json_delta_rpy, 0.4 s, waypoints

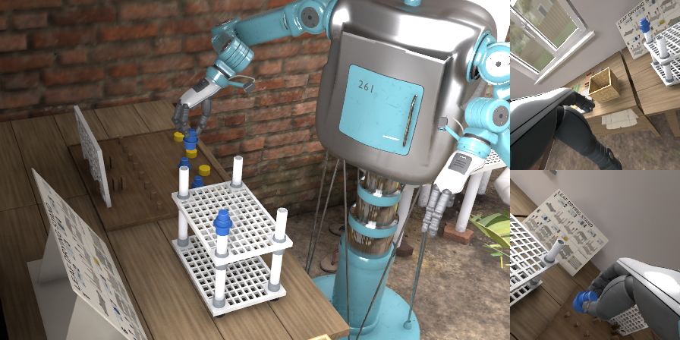R 402 -374 269, 9 -5 -99, 90 -42 10, 16, tips 15 31 124, 21 61 126, 4 62 125. L 387 272 310, 0 0 -100, -100 0 0, 96, tips 15 12 123, 21 -106 124, 4 -106 125. Base. Camera 1481 524 1037, -71 -46 -53, -58 81 7

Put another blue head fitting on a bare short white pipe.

{"right": {"position": {"x": 63.0, "y": 133.3, "z": 43.0}, "rotation": {"roll": 1.1, "pitch": 1.8, "yaw": 24.7}, "grip": 0.02, "thumb": {"thumb_x": 0.9, "thumb_y": 9.1, "thumb_z": -2.4}, "index": {"index_x": -0.4, "index_y": -6.8, "index_z": -1.9}, "middle": {"middle_x": 0.1, "middle_y": -3.1, "middle_z": -1.7}}, "left": {"position": {"x": 0.0, "y": 0.1, "z": 0.0}, "rotation": {"roll": -0.1, "pitch": 0.0, "yaw": 0.0}}, "base": {"forward": 0.0, "left": -0.1, "turn_left": 0.0}}
